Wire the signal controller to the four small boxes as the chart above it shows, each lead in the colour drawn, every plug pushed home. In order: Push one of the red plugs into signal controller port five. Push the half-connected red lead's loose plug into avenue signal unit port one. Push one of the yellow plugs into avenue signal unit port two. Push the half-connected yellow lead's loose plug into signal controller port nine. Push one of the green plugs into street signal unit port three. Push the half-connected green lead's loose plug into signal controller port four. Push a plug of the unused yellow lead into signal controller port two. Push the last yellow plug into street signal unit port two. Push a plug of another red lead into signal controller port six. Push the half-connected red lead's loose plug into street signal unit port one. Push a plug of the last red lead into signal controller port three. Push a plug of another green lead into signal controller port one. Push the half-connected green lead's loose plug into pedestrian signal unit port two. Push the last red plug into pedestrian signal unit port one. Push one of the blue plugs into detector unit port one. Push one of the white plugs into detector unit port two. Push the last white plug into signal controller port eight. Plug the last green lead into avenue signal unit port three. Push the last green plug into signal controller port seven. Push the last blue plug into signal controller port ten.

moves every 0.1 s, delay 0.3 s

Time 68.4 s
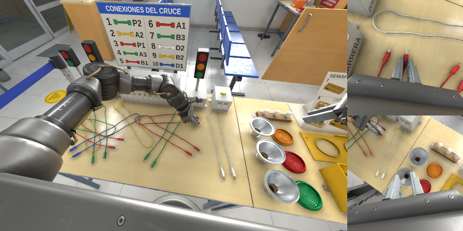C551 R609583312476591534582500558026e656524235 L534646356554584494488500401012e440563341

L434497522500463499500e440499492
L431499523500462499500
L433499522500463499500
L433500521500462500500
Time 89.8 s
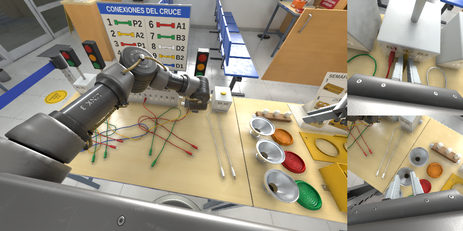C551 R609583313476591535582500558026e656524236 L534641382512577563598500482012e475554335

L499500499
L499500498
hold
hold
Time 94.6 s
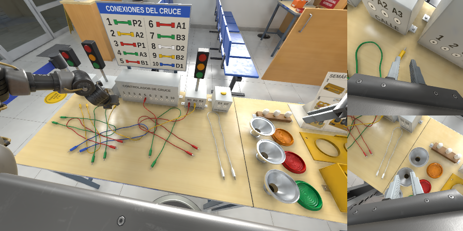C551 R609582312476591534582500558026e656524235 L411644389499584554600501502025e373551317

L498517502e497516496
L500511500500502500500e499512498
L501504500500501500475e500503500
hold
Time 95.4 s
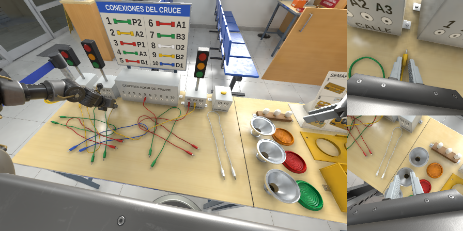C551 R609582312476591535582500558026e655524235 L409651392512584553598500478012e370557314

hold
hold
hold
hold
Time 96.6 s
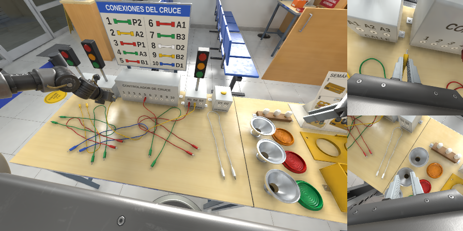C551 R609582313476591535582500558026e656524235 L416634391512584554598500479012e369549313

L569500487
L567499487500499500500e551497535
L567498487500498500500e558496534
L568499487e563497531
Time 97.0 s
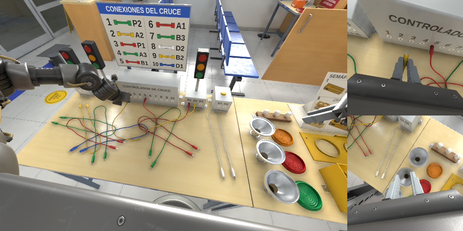C551 R609583312476591534582500558026e656524235 L443635385511584554598500480012e383549325

L569499487e568497528
L567501488500499500500
L558506496
L546514505500499500500
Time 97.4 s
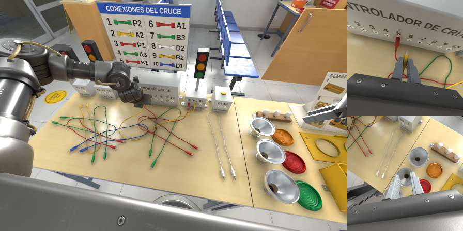C551 R609583312476591534582500558026e656524235 L470634379510584554598500482012e408547337

L527518512
L512517513
L502510509
hold
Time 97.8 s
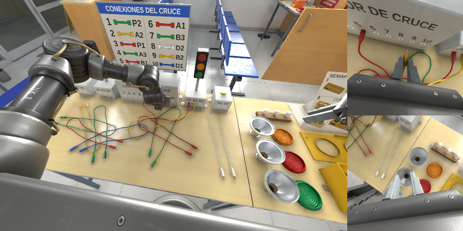C551 R609583312476591535582500558026e655524235 L490638380509584554599500483012e428551342

hold
hold
hold
L500500505
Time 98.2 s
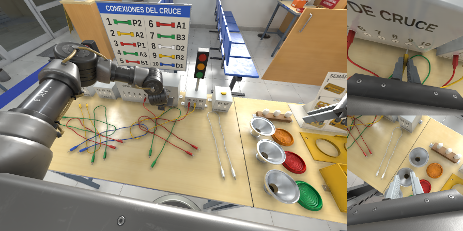C551 R609582312476591534582500558026e656524235 L491641382509584554599500483012e430553342

L501500509
L502500510
L502500509
L501500510
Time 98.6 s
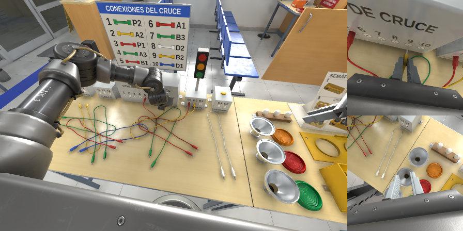C551 R609583312476591534582500558026e656524235 L491641384509584554599500483012e430553342

L501500511
L502500513
L502500514
hold
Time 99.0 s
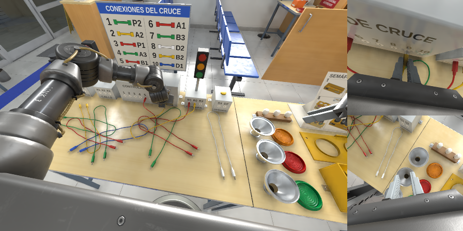C551 R609582313476591535582500558026e656524235 L491641388509584554599500483012e431554342

hold
hold
L500500508
hold
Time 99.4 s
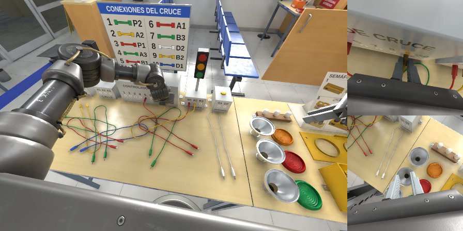C551 R609582313476591535582500558026e656524236 L492641390509584553598500483012e432554342

hold
L500500503
L499500499
L499500498
hold
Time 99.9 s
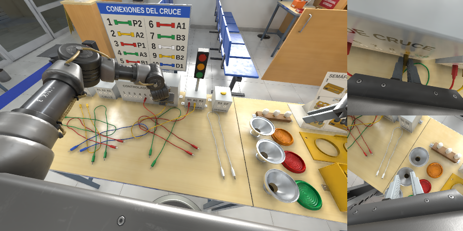C551 R609582313476591535582500558026e656524236 L492641390509584553598500483012e432554343

hold
hold
hold
L500499498500500500513
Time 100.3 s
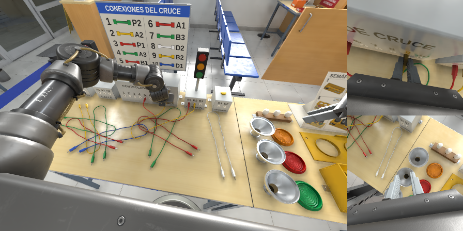C551 R609583312476591534582500558026e656524235 L492641389509584554599500483012e431554342

hold
hold
hold
hold
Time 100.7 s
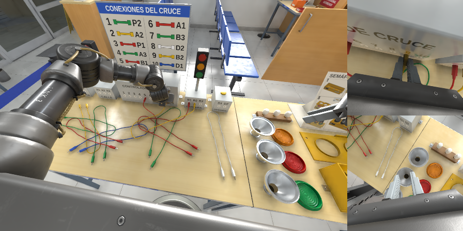C551 R609583312476591534582500558026e656524235 L492641389509583554599500483012e431554342

hold
hold
hold
L500500500
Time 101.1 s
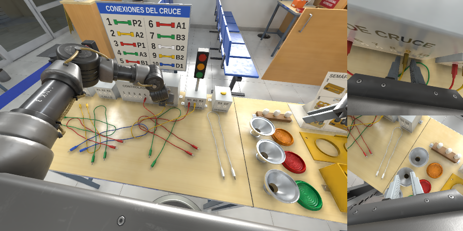C551 R609582312476591535582500558026e656524235 L492641389509583554599500483025e431554342

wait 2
L499489495e499489500
L497476488
L489468475500498500500
L477470465499494500500
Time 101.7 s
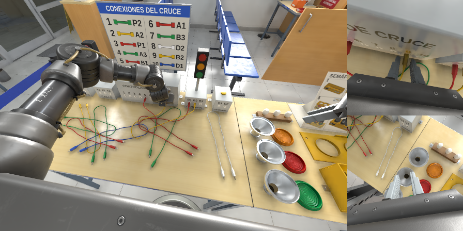C551 R609583312476591534582500558026e656524235 L492640388509584554599500483025e431553342

L457480472500487500500
L440494487500480501500e472489494
L430503495499477501500e472486493
L429504498499476501500e472486492
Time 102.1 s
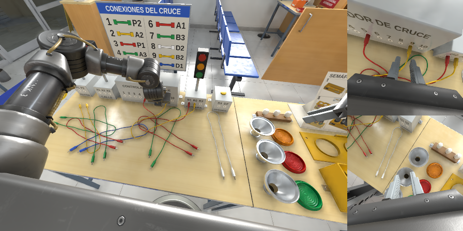C551 R609583313476591535582500558026e655524235 L483628378505583555600499491025e424544341

L427503497500475501500e470491491
L428503496500475500500e468497490
L428503496500476500500e468493488
L429504496499476500500e470491487
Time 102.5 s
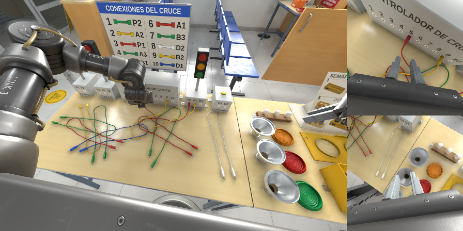C551 R609583312476591534582500558026e656524235 L455630376487584553597500524025e412540338

L429503496499476501500e470494486
L430503495500476501500e469499485
L430503495500476501500
L430503495500476500500
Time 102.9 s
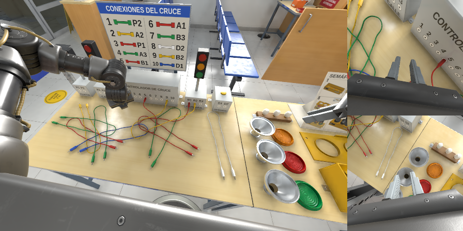C551 R609583312476591534582500558026e656524235 L426631375471584546584500555025e399537333

L430503495500476500500
L431503494500476500500
L432503494500477501500
L431503494500476501500
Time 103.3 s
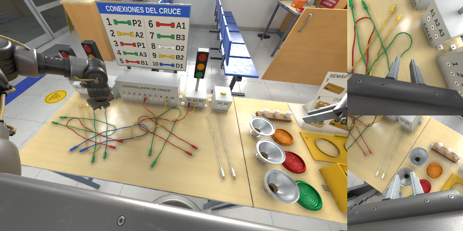C551 R609583312476591535582500558026e656524235 L397632373457584533561500579025e385539325

L431503494500476501500
L433504494500477500500
L441510495500480500500
L453515496500483500500
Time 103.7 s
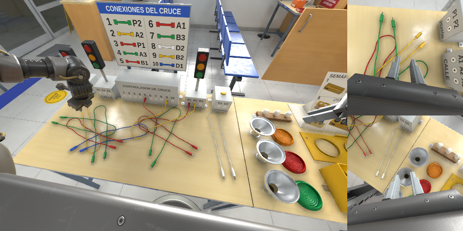C551 R609583312476591535582500558026e656524235 L369634372448584517531500595025e376543319

L472520498500490501500
L489519500
L499513500
L501504500501500500500
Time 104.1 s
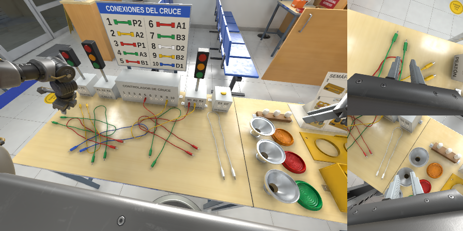C551 R609582312476591535582500558026e656524235 L350639370446584504508501600025e375548318

hold
hold
hold
L491504501
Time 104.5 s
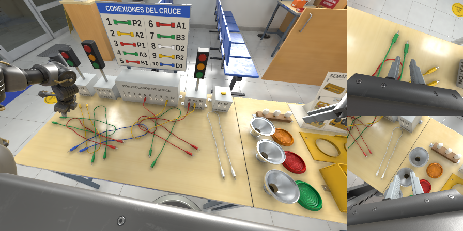C551 R609583312476591535582500558026e656524235 L349642370446584504508500600025e375550319

L482509501
Re500500500 L475515501e496516496
L475519502500501500500e496521495
L482519501
L493516500
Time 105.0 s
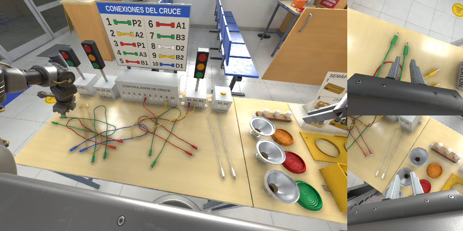C551 R609583312476591534582500558026e655524235 L345645371446584504508500600025e374553318

L501509501
L501503500
hold
L499499500500500500475
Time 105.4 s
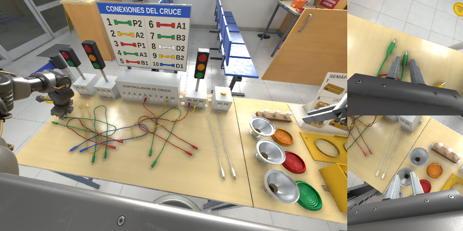C551 R609583312476591534582500558026e656524235 L339652371446584504508500600025e375560318

hold
L500500500
hold
hold
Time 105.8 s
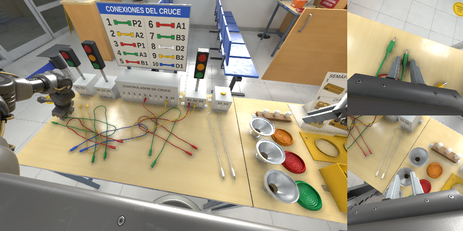C551 R609583312476591534582500558026e656524235 L339653371446584504508500600025e375560318

hold
hold
hold
hold
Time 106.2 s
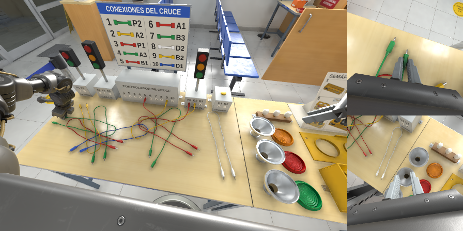C551 R609583312476591534582500558026e656524235 L339653371446584504508500600012e375560318

hold
L500488500
L501474500
L503460501500502500500
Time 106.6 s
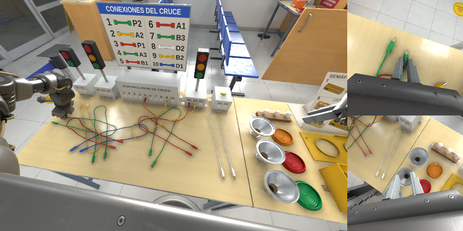C551 R609583312476591534582500558026e656524235 L339653371446584504508500600012e375560318

L509455503500508500500
L523467510500520501500
L537485516500532501500
L546497520500540501500
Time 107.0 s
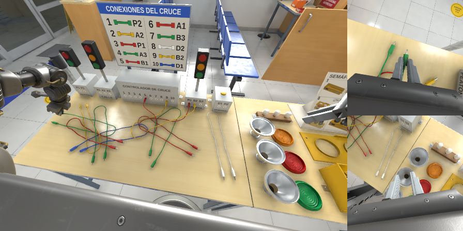C551 R609583312476591534582500558026e656524235 L341639372446584507513500599012e370551314

L549500520500542500500
L550500520501543500500
L551499519501542500500
L552499518501542500500
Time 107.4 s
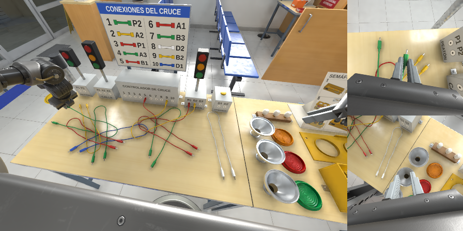C551 R609583312476591534582500558026e656524235 L357635378455583532559501581012e364548308

L551500518501542499500
L552500517501543499500
L551501517501542499500
L544508521501535499500
